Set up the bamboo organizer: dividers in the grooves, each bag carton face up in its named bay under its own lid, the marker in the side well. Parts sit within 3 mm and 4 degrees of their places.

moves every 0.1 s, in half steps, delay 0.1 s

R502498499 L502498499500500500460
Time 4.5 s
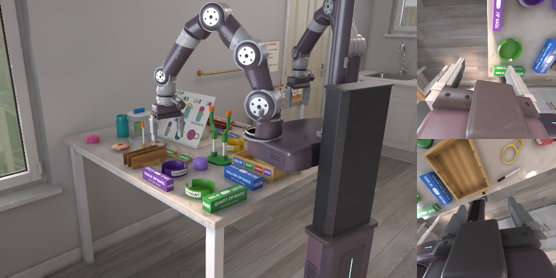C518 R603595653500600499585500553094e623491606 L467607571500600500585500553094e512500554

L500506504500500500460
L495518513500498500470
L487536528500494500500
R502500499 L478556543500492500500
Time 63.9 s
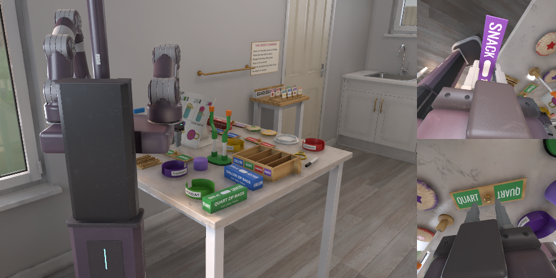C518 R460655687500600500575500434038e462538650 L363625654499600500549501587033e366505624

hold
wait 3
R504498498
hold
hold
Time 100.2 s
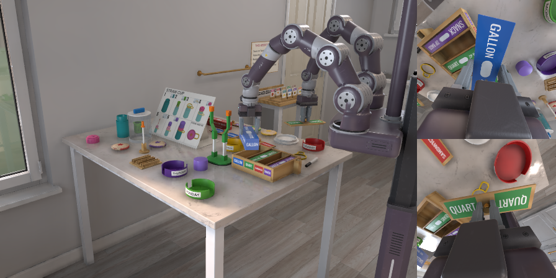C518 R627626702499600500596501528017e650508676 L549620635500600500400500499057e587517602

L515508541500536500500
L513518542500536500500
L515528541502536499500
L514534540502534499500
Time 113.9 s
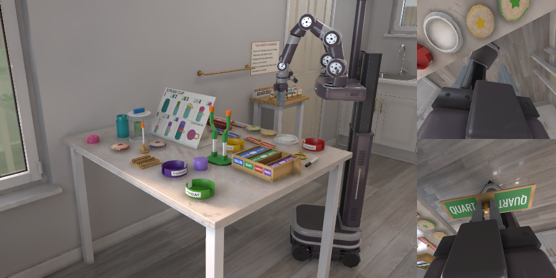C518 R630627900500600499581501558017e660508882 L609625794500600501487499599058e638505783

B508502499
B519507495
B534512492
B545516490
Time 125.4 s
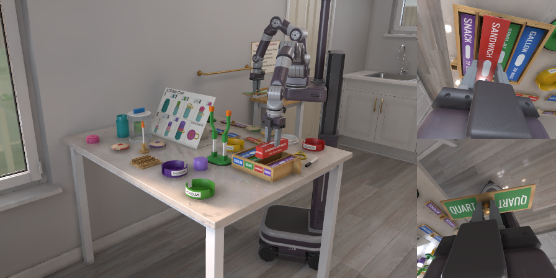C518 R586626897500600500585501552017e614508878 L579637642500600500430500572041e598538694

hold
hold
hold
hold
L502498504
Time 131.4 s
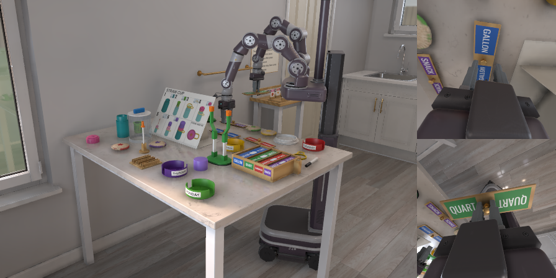C518 R586626898500600499585501552017e614508878 L528649778501600499425500434038e561530772

L493524514
L499516503
L502506499
hold
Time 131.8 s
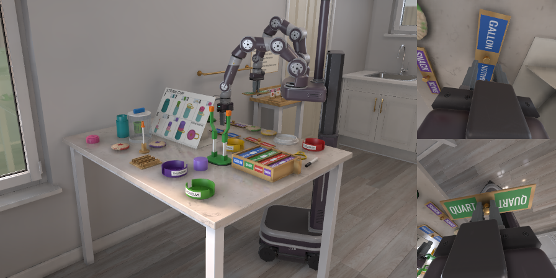C518 R586626898500600499585501552017e614508878 L527654781501600500427500431038e559535775

hold
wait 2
L501500497
hold
L501498497
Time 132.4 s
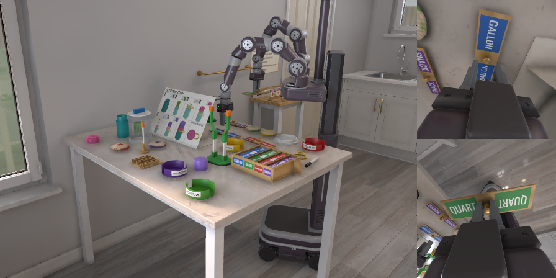C518 R586626898500600499585501552017e614508878 L527654781500600500427500431038e558535775

hold
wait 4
L502514499
L503530501
L503544501
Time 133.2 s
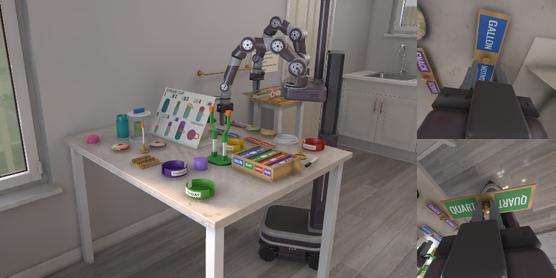C518 R586626898500600499585501552017e614508878 L527655781500600500427500431038e558536775

L502548499
L502536499
L502518499
L502506499499500503500
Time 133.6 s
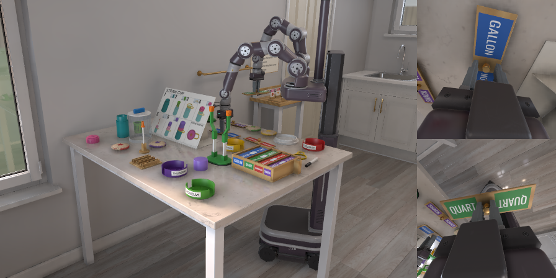C518 R586626898500600499585501552017e614508878 L527665781501600500427501431038e555544776

hold
hold
L502498499500500500473
hold
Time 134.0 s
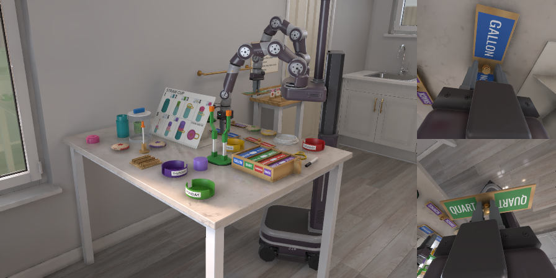C518 R586626898500600499585501552017e614508878 L527665781500600499427499431038e555545776

hold
hold
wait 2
L502484499
L502464499
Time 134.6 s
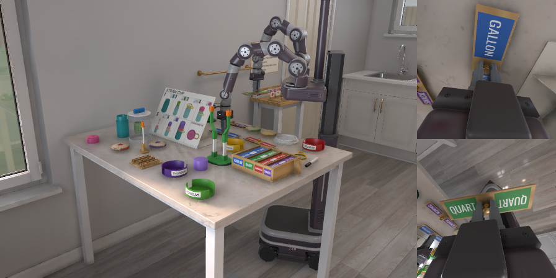C518 R586626898500600499585501552017e614508878 L527665781500600499427499431017e555545776

L503436496
L508416489500504500500
L524418467500514500500
L544436439501524497500
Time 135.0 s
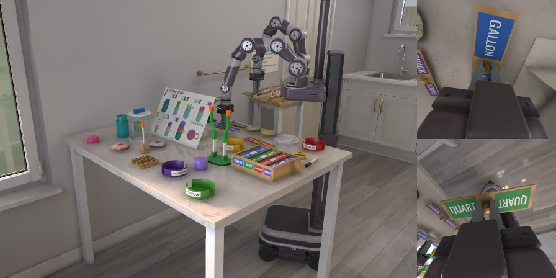C518 R586626898500600499585501552017e614508878 L527653780499600500427499432017e559534775

L555462421501532497500
L562482411500536500500
L564494410499536498500
L565496407499538498500
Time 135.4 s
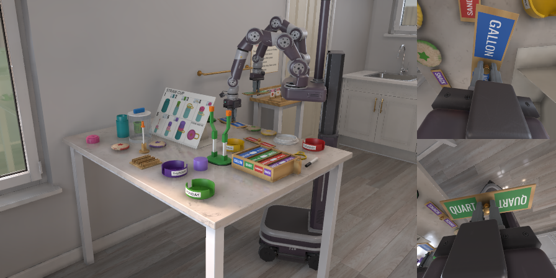C518 R586626898500600499585501552017e614508878 L540644763499600501412500453017e567522761

L564494410498538501500
Re502500499 L565494409498538501500e518484432
L565494407499538498500e524488429
L562494407499538498500e532492427
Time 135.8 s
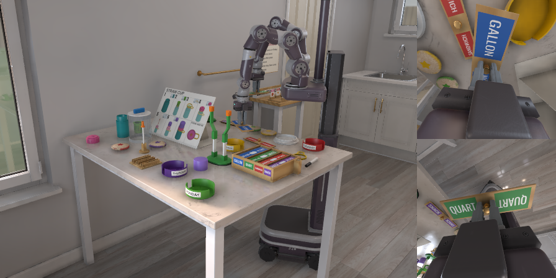C518 R586626898500600499585501552017e614508878 L551644746499600500403499476017e570519750

L550494405499536498500e535496428
L537494401498536501500e533498429
L520496398498538501500e527504432
L507496393499538498500
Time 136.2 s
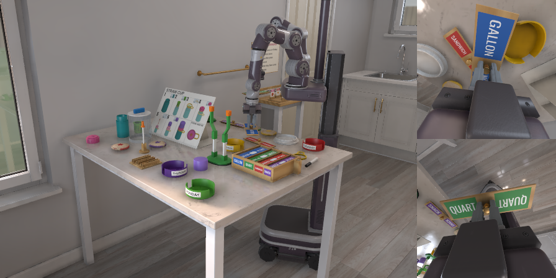C518 R586626898500600499585501552017e615509878 L563643723499600501400499507017e579518731

L498496393499538498500
L493494391498538501500
L492494389498538501500
L491494387498538501500
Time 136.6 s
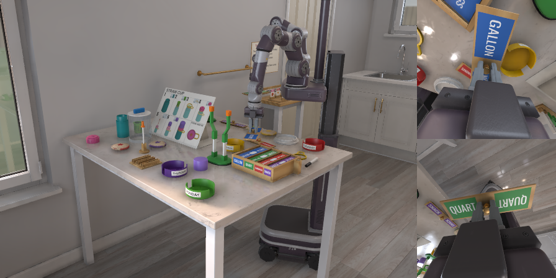C518 R586626898500600499585501552017e615509878 L562642700500600501406499534017e583522719

L490494390498536501500
L490494390498536501500
L492498393496536502500
L491502402496534502500
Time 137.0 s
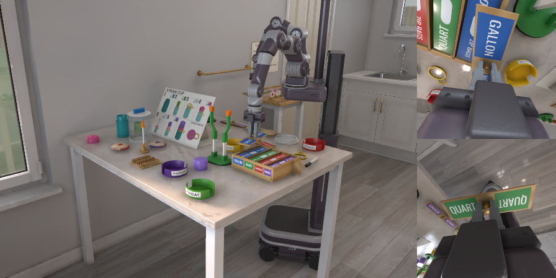C518 R586626897500600499585501552017e615509878 L560641677500600501419499559017e585529708

L495514429498524501500
L497526457498516501500
L500524482
L503514496
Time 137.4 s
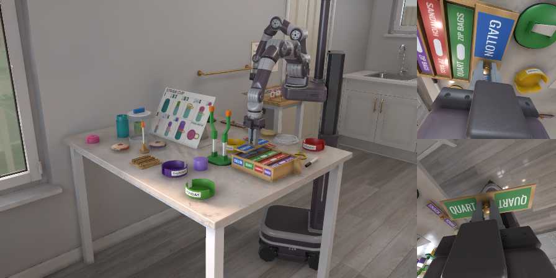C518 R586626897500600500585501552017e615509878 L559645664500600501429499570017e585536703

L503504501
hold
hold
L503498501
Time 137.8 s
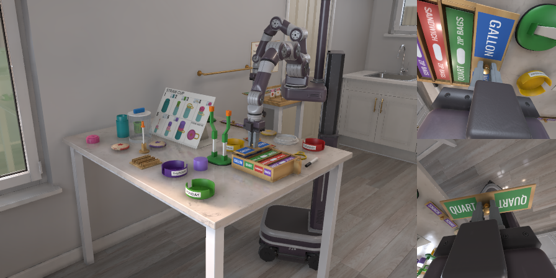C518 R586626897500600499585501552017e615509878 L559647663500600500429499571017e584538702

hold
hold
L503496505
hold
hold
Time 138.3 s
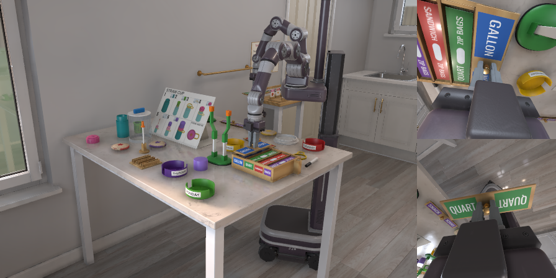C518 R586626897500600500585501552017e615509878 L559647663499600500429499571017e584538702

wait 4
L503498501
L504502498
L503506496
L502508499
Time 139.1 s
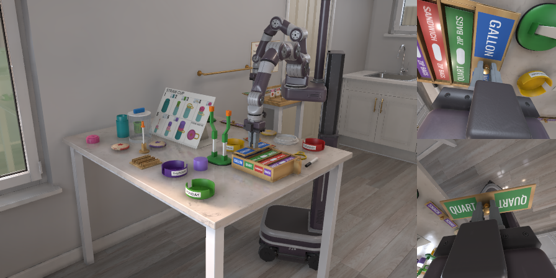C518 R586626897500600499585501552017e615509878 L559648663500600500429499571017e584539702

L501508502
L502508504
L504506503
L503502501
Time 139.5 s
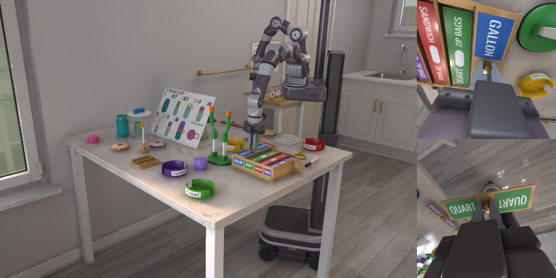C518 R586626897500600500585501552017e615509878 L559650663500600500429499571017e584540701

hold
hold
L503500501500500500517
hold
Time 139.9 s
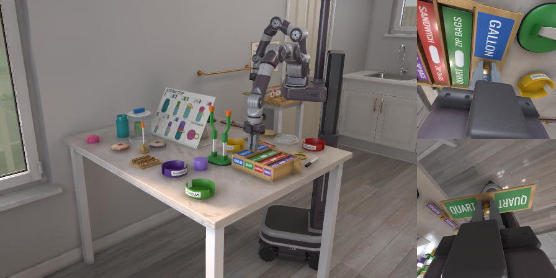C518 R586626898500600499585501552017e615509878 L559650663500600500429499571028e584541701

hold
hold
hold
L503486501
L502470504500502500504
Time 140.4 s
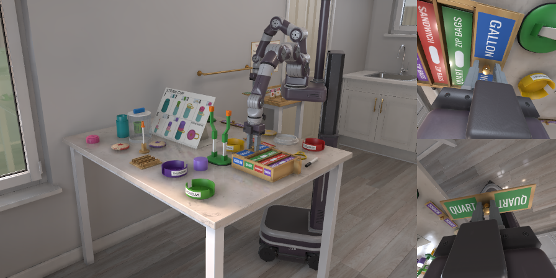C518 R586626897500600500585501552017e615509878 L559650663500600500429499571034e584541701

L500452520500506500500
L499440540500510500500
L497452568500516500500
L495476593500524500500
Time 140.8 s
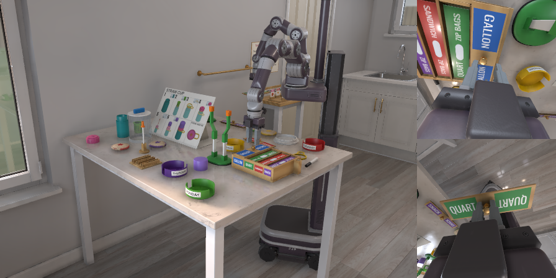C518 R586626897500600500585501552017e615509878 L558640668499600500434500575038e584529708

L493494607500526500500
L491502608502526499500
L492506610502528499500
L494506609502528499500
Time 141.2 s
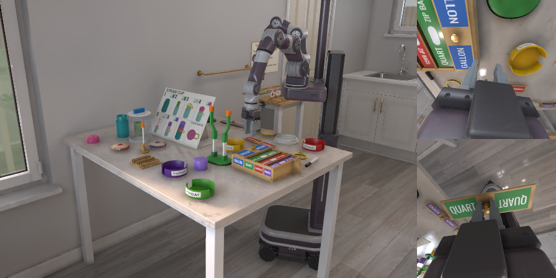C518 R586626898500600500585501552017e615509878 L556639688500600500447500585038e582524716

L494504609503528501500
L494504609501528502500
L494504609501528502500
L493504607502528499500
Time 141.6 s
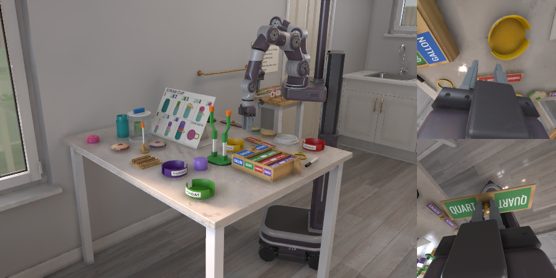C518 R586626898500600500585501552017e615509878 L554641712500600499466500594038e577520729

L493506607502528499500
L492506610503528501500
L493504607503528501500
L492504610503528501500
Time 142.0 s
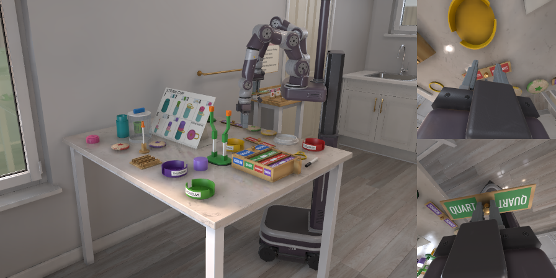C518 R585626898500600500585501552017e615509878 L551642738500600500489500599038e571519747

L492506610501528502500
L492506610501528502500
L494506609502528499500
L493506607502528499500
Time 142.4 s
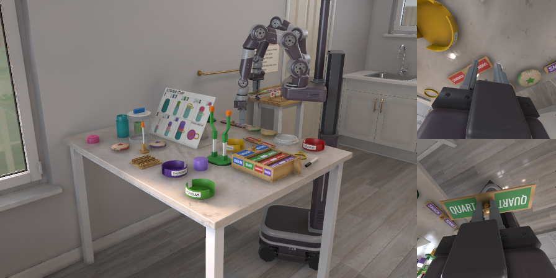C518 R586626898500600500585501552017e615509878 L549644758499600499507501600038e569519760

L491506608503528501500
L490506611503528501500
L491506608503528501500
L491504608502528499500
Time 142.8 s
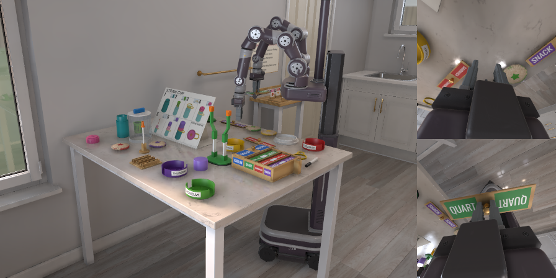C518 R586626898500600500585501552017e615509878 L547645785499600499530501595038e569523781

L491504608502528499500
L491506608503528501500
L492506610504528500500
L491506608504528500500
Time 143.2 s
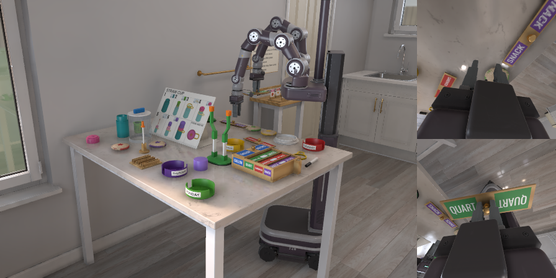C518 R586626898500600499585501552017e615509878 L545646805500600499547501588038e571526792

L492508605503526501500
L493512596502524499500
L494522571502520499500
L496530544503512501500
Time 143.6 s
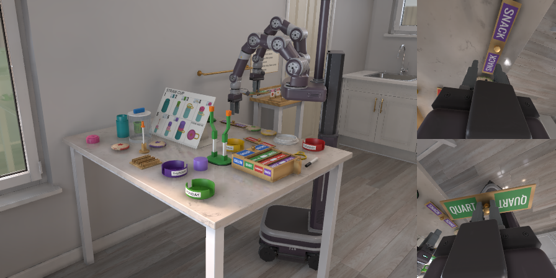C518 R586626898500600499585501552017e615509878 L542648827500600500563500577038e573533804

L499528521
L501518506503502501500
L502508499
hold
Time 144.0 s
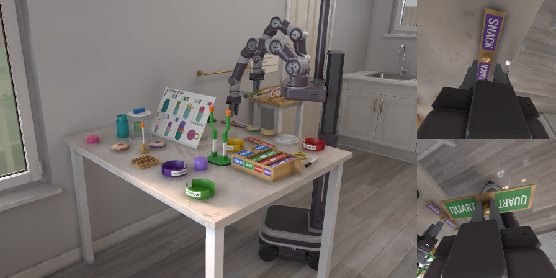C518 R586626898500600499585501552017e615508878 L542654834500600500568500573038e572539808

hold
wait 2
L500498496
L499498494
hold
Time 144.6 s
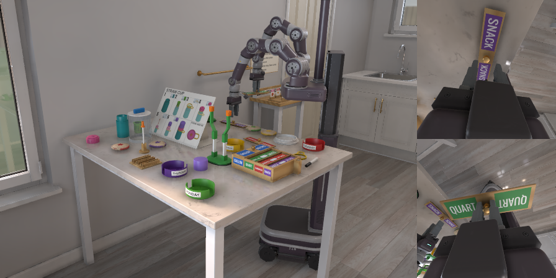C518 R586626898500600499585501552017e615509878 L542654833500600501568500573038e572539808

hold
hold
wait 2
L500514500
L501530502498500501500
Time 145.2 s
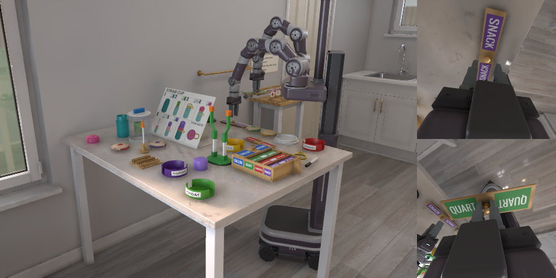C518 R586626898500600499585501552017e615509878 L541655833500600501568500573038e572539808

L501540502
L501542502500498500500
L502534499
L501520497500500500500
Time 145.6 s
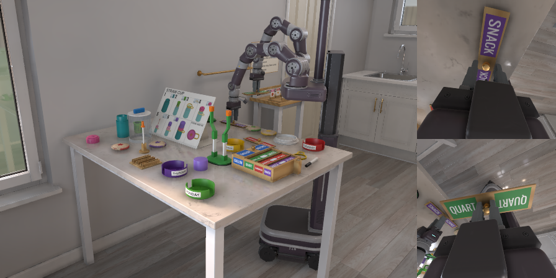C518 R586626898500600499585501552017e615509878 L541664834500600500567500574038e570547810

hold
hold
L502498499500500500473
hold
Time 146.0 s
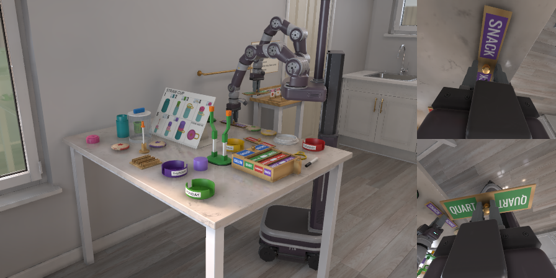C518 R586626898500600499585501552017e615508878 L541665834500600499567500574021e570549811

L501498497
hold
hold
L501498497502500499494
hold
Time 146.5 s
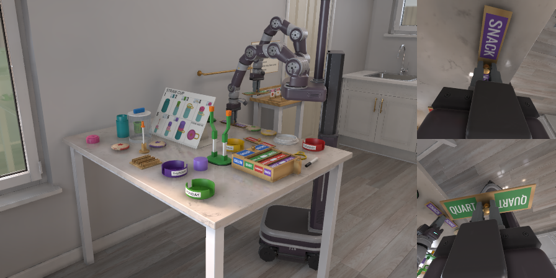C518 R586626898500600499585501552017e615509878 L541665834500600500567500574017e570549810

hold
L502484499
L502468499
L501442497
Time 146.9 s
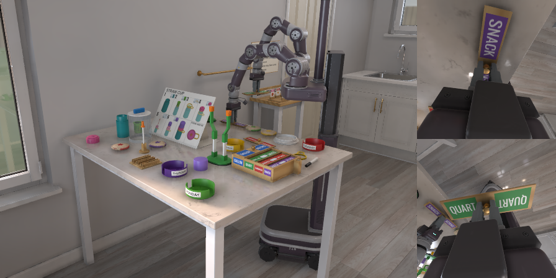C518 R586626898500600499585501552017e615509878 L541663834500600500567500574017e570548810

L503420492500504500500
L506412480500512500500
L509418467498522501500
L511438457498530501500
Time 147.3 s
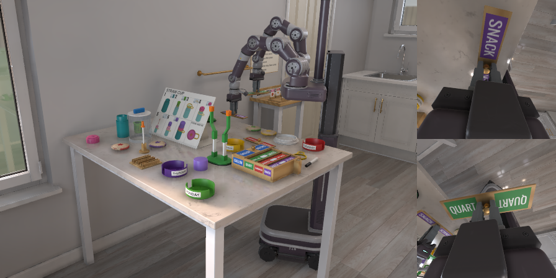C518 R586626898500600499585501552017e615509878 L542645831499600500574500567017e574531805

L512458450500532500500
L511466448500534500500
L513470447499536498500
L514470449499536498500
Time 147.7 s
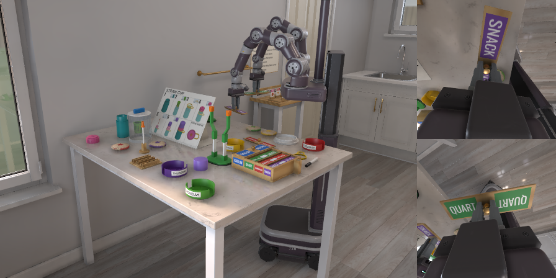C518 R586626898500600499585501552017e615509878 L544638822499600501587500550017e576524800

L513470447500536500500
L513470447498536501500
L514472449498534501500
L512472450500536500500
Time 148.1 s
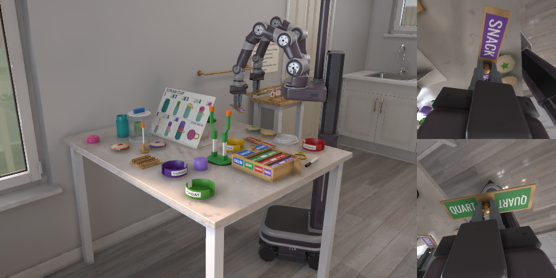C518 R586626898500600499585501552017e615509878 L547632811499600500597501525017e578516793

L512472450500536500500
L511472453499532498500
L512476459497526499500
L509484472498518501500
